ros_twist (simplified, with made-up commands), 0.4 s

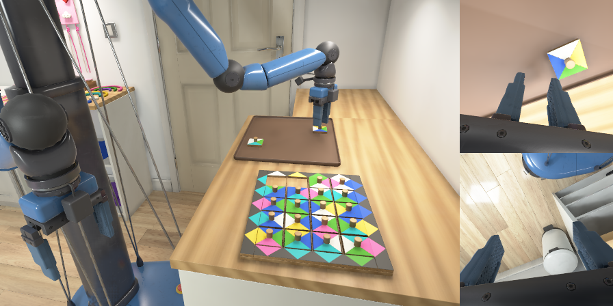R 258 -239 84, 0 0 -100, 0 100 0, 94. L 461 557 62, 0 0 -100, 32 95 0, 33. Base. Camera 672 -436 430, -46 77 -44, 87 48 -5

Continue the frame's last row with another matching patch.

right_twist: {linear: {x: 0.000, y: 0.000, z: 0.000}, angular: {x: 0.00, y: 0.00, z: 0.00}}
right_gripper: {position: 0.094}
left_twist: {linear: {x: -0.027, y: 0.111, z: -0.030}, angular: {x: 0.00, y: 0.00, z: 0.23}}
left_gripper: {position: 0.033}
cmd_vel: {linear: {x: 0.000, y: 0.000}, angular: {z: 0.000}}
